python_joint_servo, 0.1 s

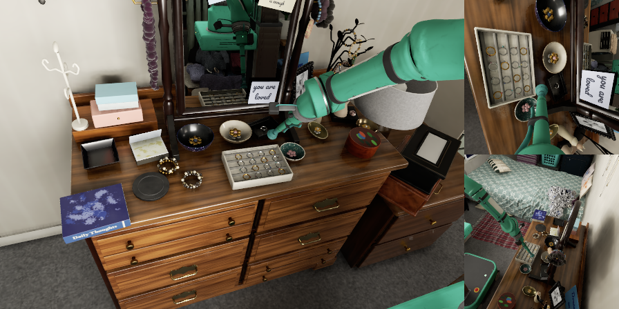R joints 86 11 38 89 -8 11 92, 96 -662 90, 2 -53 -85, 6 -84 53, 40. Torso joints 539. Camera 505 -9 739, -28 -65 -71, -95 31 9
arm.servo_j([1.509, 0.193, 0.660, 1.554, -0.142, 0.200, 1.602])
arm.gripper.move(0.040)
torso.move(0.539)

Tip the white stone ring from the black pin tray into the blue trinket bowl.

arm.servo_j([1.508, 0.201, 0.655, 1.542, -0.166, 0.218, 1.614])
